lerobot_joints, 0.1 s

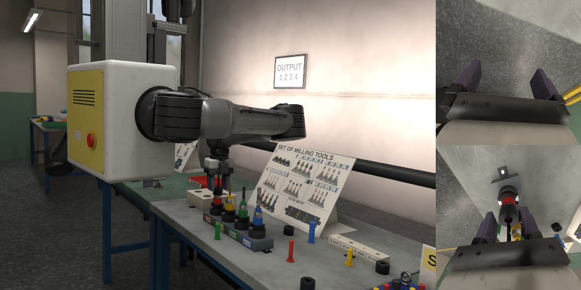R joints 88 2 -104 95 86 -76 16, 425 102 135, 0 0 -100, 98 -21 0, 46. L joints -20 53 11 144 59 -110 38, 257 369 118, 0 0 -100, 0 -100 0, 94. Torso joints 353. Base. Camera -395 -918 458, 62 78 -13, 78 -62 4
{"right_j1.pos": 87.8, "right_j2.pos": 1.6, "right_j3.pos": -104.4, "right_j4.pos": 94.7, "right_j5.pos": 86.5, "right_j6.pos": -75.9, "right_j7.pos": 15.7, "right_grip.pos": 49, "left_j1.pos": -20.0, "left_j2.pos": 53.1, "left_j3.pos": 11.3, "left_j4.pos": 143.6, "left_j5.pos": 59.0, "left_j6.pos": -110.1, "left_j7.pos": 37.6, "left_grip.pos": 100, "t1.pos": 353.3, "forward.pos": 0.0, "left.pos": 0.0, "turn_left.pos": 0.0}

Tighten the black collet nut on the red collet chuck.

{"right_j1.pos": 88.1, "right_j2.pos": 1.5, "right_j3.pos": -104.8, "right_j4.pos": 94.7, "right_j5.pos": 86.7, "right_j6.pos": -75.3, "right_j7.pos": -13.8, "right_grip.pos": 49, "left_j1.pos": -19.9, "left_j2.pos": 53.1, "left_j3.pos": 11.3, "left_j4.pos": 143.5, "left_j5.pos": 58.9, "left_j6.pos": -110.0, "left_j7.pos": 37.6, "left_grip.pos": 100, "t1.pos": 354.0, "forward.pos": 0.0, "left.pos": 0.1, "turn_left.pos": 0.0}
